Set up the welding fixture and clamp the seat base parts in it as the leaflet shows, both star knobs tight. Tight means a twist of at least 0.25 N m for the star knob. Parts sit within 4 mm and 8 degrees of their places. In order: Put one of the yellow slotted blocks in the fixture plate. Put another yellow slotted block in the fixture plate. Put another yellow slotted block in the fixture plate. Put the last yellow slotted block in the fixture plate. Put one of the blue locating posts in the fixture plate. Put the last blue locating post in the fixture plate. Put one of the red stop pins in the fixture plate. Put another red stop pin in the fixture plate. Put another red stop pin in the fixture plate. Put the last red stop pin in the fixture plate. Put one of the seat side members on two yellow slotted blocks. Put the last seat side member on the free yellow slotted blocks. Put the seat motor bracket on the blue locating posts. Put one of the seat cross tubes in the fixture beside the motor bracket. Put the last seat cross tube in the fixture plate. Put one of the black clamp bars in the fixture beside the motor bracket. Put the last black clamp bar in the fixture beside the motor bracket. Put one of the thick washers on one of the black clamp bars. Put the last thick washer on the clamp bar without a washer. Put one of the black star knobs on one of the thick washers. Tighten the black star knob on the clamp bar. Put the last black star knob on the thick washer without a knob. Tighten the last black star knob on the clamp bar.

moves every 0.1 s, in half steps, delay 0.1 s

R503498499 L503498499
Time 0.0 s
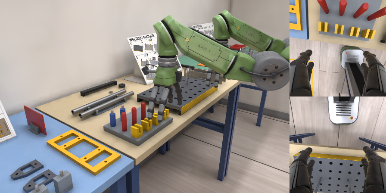C522 R578584500500600500446500416126t518426647i518574647m482574647r482426647e648548483 L512584425500600500554500584126t518574647i518426647m482426647r482574647e582546404

R503494499 L503494499
R503480499e500482500 L503480499e500482500
R502464501e500466500 L502464501e500466500
R502452501e497454501 L502450501e497454501
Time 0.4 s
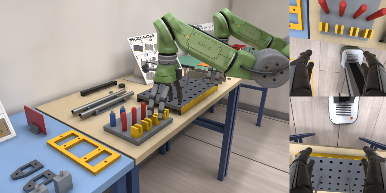C522 R578581500500600500446500416126t518426647i518574647m482574647r482426647e648546483 L512581424500600500554500584126t518574647i518426647m482426647r482574647e582545404

R503450499e498452499 L503448499e498452499
R503454499e500454500 L503452499e500454500
R503458499e500460500 L503460499e500458500
R502470501e500468500 L502470501e503466499
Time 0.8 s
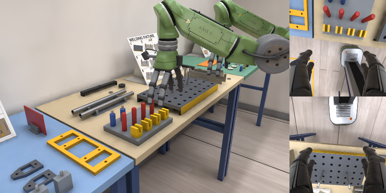C522 R578571500500600500446500416126t518426647i518574647m482574647r482426647e648536483 L512571424500600500554500584126t518574647i518426647m482426647r482574647e582534404

R500486500 Le500484500
hold
R503500499e503500499 L501498498e500500500
hold
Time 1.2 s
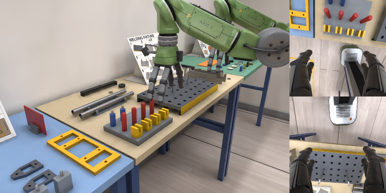C522 R578568500500600500446500416126t518426647i518574647m482574647r482426647e648532483 L512568425500600500554500584126t518574647i518426647m482426647r482574647e582530404

hold
hold
B504506498
B511516494
B519527490
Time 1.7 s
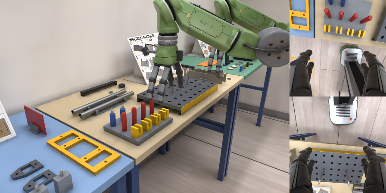C522 R578568500500600500446500416126t518426647i518574647m482574647r482426647e648531483 L512568425500600500554500584126t518574647i518426647m482426647r482574647e581530404

B526536486
B531544484
B534549482
B535550482
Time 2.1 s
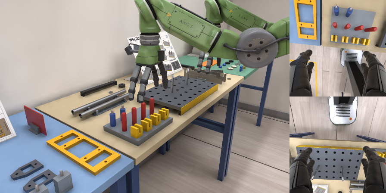C522 R564568496500600500443500418126t518426647i518574647m482574647r482426647e633531476 L495568423500600500557500582126t518574647i518426647m482426647r482574647e563530399

B535548482
B531544483
B526537486
B520529489
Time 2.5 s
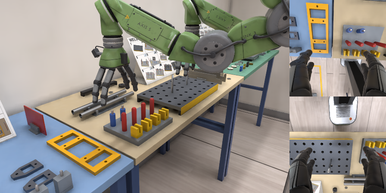C522 R542568490500600500438500421126t518426647i518574647m482574647r482426647e611531467 L469569421500600500562500579126t518574647i518426647m482426647r482574647e538530394

B513518493
B506508497
hold
hold
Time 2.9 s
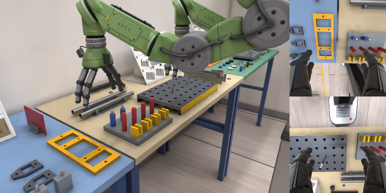C522 R533568489500600500437500423126t518426647i518574647m482574647r482426647e603531463 L459569421500600500564500577126t518574647i518426647m482426647r482574647e527530393

hold
hold
hold
hold
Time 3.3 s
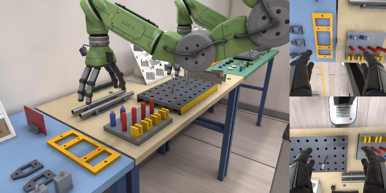C522 R535568489500600500436500423126t518426647i518574647m482574647r482426647e602531464 L461568422500600500563500577126t518574647i518426647m482426647r482574647e527530393

hold
hold
hold
R489508491500490500500t500503500i500498500m500498500r500502500 L496496479
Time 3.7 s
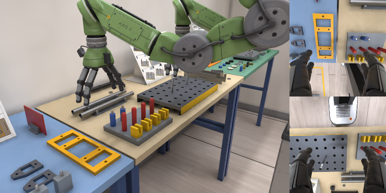C522 R534568489500600500437500423126t518426647i518574647m482574647r482426647e602531464 L459568421500600500563500577126t518574647i518426647m482426647r482574647e527530393

R468520479500478500500t500508500i500492500m500492500r500508500e480504504 L485496454e498492490
R455528469500470500500t500512500i500488500m500488500r500512500e477500503 L475498429e498484486
R452534461499466502500t500510500i500489500m500489500r500511500e475506502 L469498412
R454536455499464502500t500508500i500489500m500489500r500511500e476512500 L471496399
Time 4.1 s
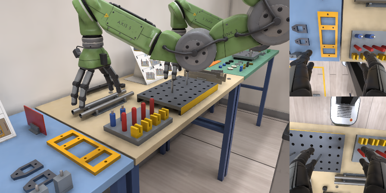C522 R528572485501600500448500415116t518434647i518566647m482566647r482434647e598532464 L457568413500600500563500577126t518574647i518426647m482426647r482574647e527528391

R460534453499464502500t500506500i500489500m500489500r500511500 L476492397e487496479
R467532450501464503500t500505500i500489500m500489500r500511500 L480490397e487488479
R473534448501464503500t500505500i500489500m500489500r500511500 L484492399
R477536444499464502500t500507500i500489500m500489500r500511500 L487494396
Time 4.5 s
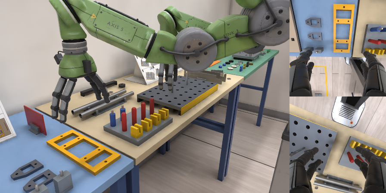C522 R519580475501600500473501404093t518444647i518552647m482552647r482448647e593534464 L450567390500600501564499577126t518574647i518426647m482426647r482574647e524527386

R480534443499464502500t500508500i500489500m500489500r500511500 L490494395
R485534441499466502500t500509500i500489500m500489500r500511500 L494494396
R490534443499468502500t500509500i500488500m500488500r500512500 L498494396e484490471
R497534463499480502500t500509500i500488500m500488500r500512500 L503494396e487484470
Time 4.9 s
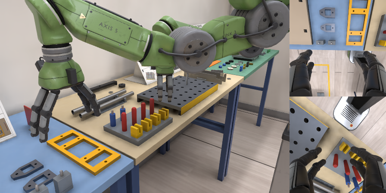C522 R514587464501600501496501400074t518451647i518541647m482541647r482459647e590537462 L448566370500600501564499577126t518574647i518426647m482426647r482574647e520526381

R502532486497492501500t500508500i500487500m500487500r500513500 L506492398
R504522495t500511500i500487500m500487500r500513500 L510494410
R504510500t500512499i500494499m500494499r500506499 L511498426e490496474
R504504502t500513499i500494499m500494499r500506499 L509510451e497502483
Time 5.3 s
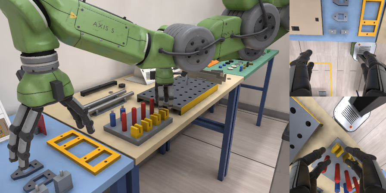C522 R513595457501600500509500400046t518464647i518525647m482525647r482475647e590539461 L449565345500600501564499577126t518574647i518426647m482426647r482574647e517524373

Rt500513500 L504520476
Rt500502500i500493499m500493499r500507499 L503516493
Rt500509497i500481494m500481494r500519494
Rt500503500i500500501m500500501r500500501
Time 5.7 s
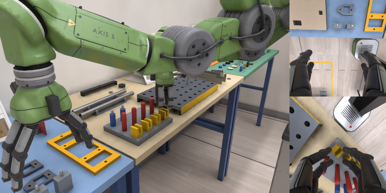C522 R513595457500600500509500400025t518478647i518519646m482519646r482481646e590540461 L449568338500600500564500577126t518574647i518426647m482426647r482574647e516525371

Rt500509498i500493498m500493498r500507498
Rt500499502i500509503m500509503r500491503
hold
Ri500507502m500507502r500493502 L504496500
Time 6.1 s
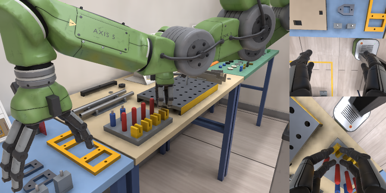C522 R513595457500600500509500400012t518484645i518512645m482512645r482488645e590540461 L449568338500600500563500577126t518574647i518426647m482426647r482574647e516525371

R504498500
hold
hold
hold
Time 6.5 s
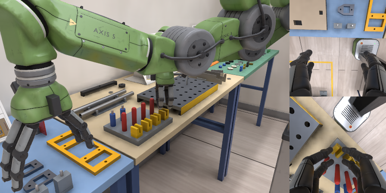C522 R513595457500600500509500400022t518481647i518518647m482518647r482482647e590540461 L450568338500600500563500577126t518574647i518426647m482426647r482574647e517525371

R502512501502498501500
R504524502
R504528500
R503524499499500502500
R504516502
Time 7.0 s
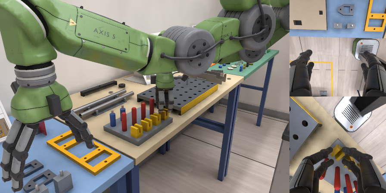C522 R513599458500600501510501401022t518481647i518518647m482518647r482482647e590541461 L450568338500600500563500577126t518574647i518426647m482426647r482574647e517525371

hold
hold
R503498499
Rt500504500i500497500m500497500r500503500
Rt500506500i500495500m500495500r500505500
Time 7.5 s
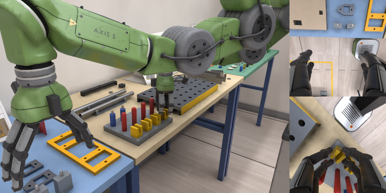C522 R514602458500600500510500401022t518481647i518518647m482518647r482482647e591542461 L450568338500600500563500577126t518574647i518426647m482426647r482574647e517525371

Rt500506500i500495500m500495500r500505500
Rt500506500i500495500m500495500r500505500
Rt500506500i500495500m500495500r500505500
Rt500506500i500495500m500497500r500505500
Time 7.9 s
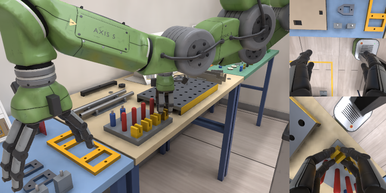C522 R513601457500600500510500401010t518487647i518514647m482514647r482486647e591542461 L450568338500600500563500577126t518574647i518426647m482426647r482574647e517525371

Rt500504498i500495498m500495498r500505498
Rt500509495i500486494m500486494r500513494
Rt500514492i500478489m500478489r500521489
Rt500516492i500477488m500476488r500522489
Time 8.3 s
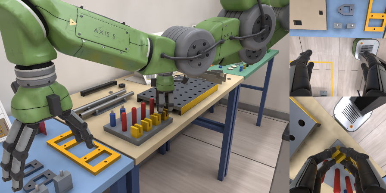C522 R514602457500600500510500401006t519490647i518512647m482512647r482489647e591542461 L450568338500600500563500577126t518574647i518426647m482426647r482574647e517525371

Rm500478488
R502496501t499514493m500479489
R502486501r500521489
R502474501
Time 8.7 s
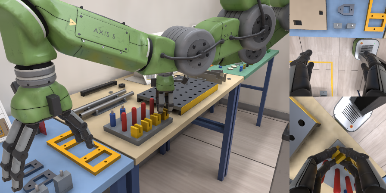C522 R513601457500600500510500401003t519491646i518510646m482510646r482489646e591542461 L450568338500600500563500577126t518574647i518426647m482426647r482574647e517525371

R504468500
R504466502
R503456503
R502440510
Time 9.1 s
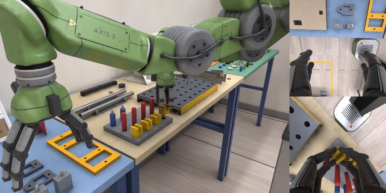C522 R514595458499600500510500401003t519491646i518510646m482510646r482490646e591540461 L450568338500600500563500577126t518574647i518426647m482426647r482574647e517525371

R502428529
R500426553
R501444577
R499466596
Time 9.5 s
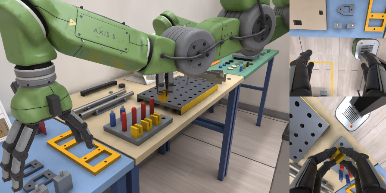C522 R513581464499600500510500401003t519491646i518510646m482510646r482490646e589534462 L450568338500600500563500577126t518574647i518426647m482426647r482574647e517525371

R499486605
R503498606
R507500606
R512500606
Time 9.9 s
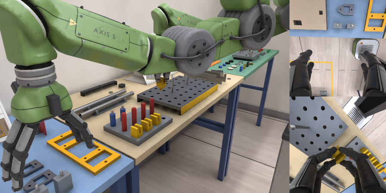C522 R513577486500600499510499401003t519491646i518510646m482510646r482490646e586531467 L450568338500600500563500577126t518574647i518426647m482426647r482574647e517525371

R519500605
R526500604
R533502602
R539502599
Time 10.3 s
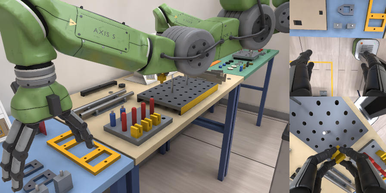C522 R516577509500600499510499401003t519491646i518510646m482510646r482490646e583529474 L450568338500600500563500577126t518574647i518426647m482426647r482574647e517525371

R547500596
R552500594
R558502590
R563500585
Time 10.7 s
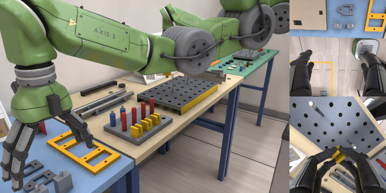C522 R525577531499600499510500401003t519491646i518510646m482510646r482490646e584528482 L450568338500600500563500577126t518574647i518426647m482426647r482574647e517525371

R568500583e512488532
R571502580e514486533 Le500500500
R571508576
R568516572
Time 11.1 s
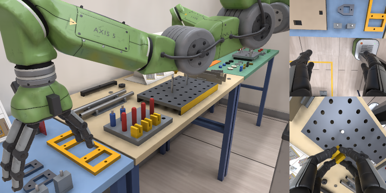C522 R539578549499600500510500401003t519492646i518510646m482510646r482490646e586526489 L450568338500600500563500577126t518574647i518426647m482426647r482574647e517525371

R553534557
R534552537
R518550519
R506536505
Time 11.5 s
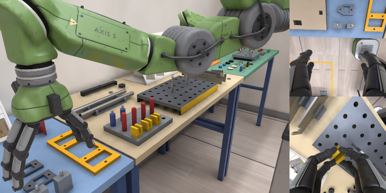C522 R550585562499600499510499401003t519492646i518510646m482510646r482490646e589528496 L450568338500600500563500577126t518574647i518426647m482426647r482574647e517525371

R501522498
R502512496
hold
hold
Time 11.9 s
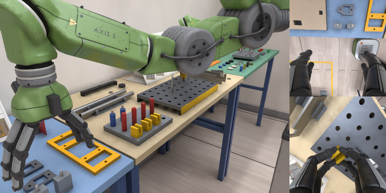C522 R551591563500600500510500401003t519492646i518510646m482510646r482490646e589530496 L450568338500600500563500577126t518574647i518426647m482426647r482574647e517525371

hold
R503504499501498498500
R503510497503496499500i501479489m501480490r501521489
R502514496
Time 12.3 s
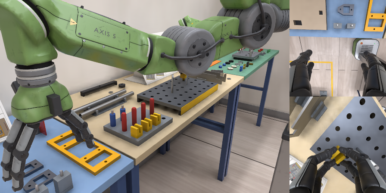C522 R551592563500600501511501401003t519492646i518510646m482510646r482490646e589530495 L450568338500600500563500577126t518574647i518426647m482426647r482574647e517525371

R503516497
R503516499
R503516499i501479489m501480490r501521489
Ri501479489m501480490r501521489
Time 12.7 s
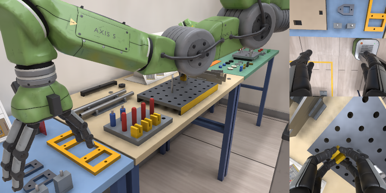C522 R551596563500600501512501401003t519492646i518510646m482510646r482490646e589532495 L450568338500600500563500577126t518574647i518426647m482426647r482574647e517525371

R503502499i501479489m501480490r501521489
Ri501479489m501480490r501521489
Ri501479489m501480490r501521489
Rt499510495i501484492m501485493r501516493
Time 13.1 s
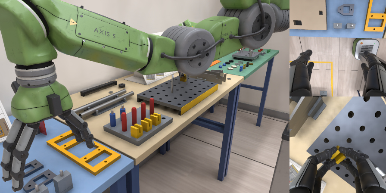C522 R551597563500600501512501401002t519492646i518510646m482510646r482490646e589532495 L450568338500600500563500577126t518574647i518426647m482426647r482574647e517525371

Rt500504499i500494498m500495498r500506498
Rt500499500i500501500m500501500r500499500
Rt500499500i500501500m500501500r500499500
Rt500498500i500502500m500502500r500499500
Rt500498500i500502500m500502500r500498500
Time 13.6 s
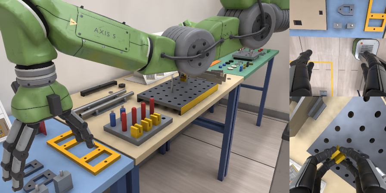C522 R551597563500600501512501401007t520489646i518512646m482512646r482487646e589532495 L450568338500600500563500577126t518574647i518426647m482426647r482574647e517525371

Rt499493500i500506500m500506500r500494500
Rt499491500i500508500m500508500r500492500
Ri500506500m500506500r500493500
Rt500497500i500502500m500503500r500498500
hold
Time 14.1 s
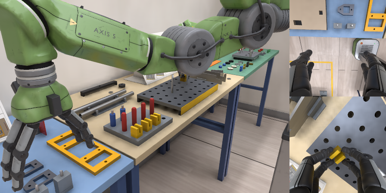C522 R551597562500600501512501401022t519481646i518519646m482519646r482481646e589532494 L450568338500600500563500577126t518574647i518426647m482426647r482574647e517525371

Rt500501500
R502494501
R502478501
R501460498
R500440496
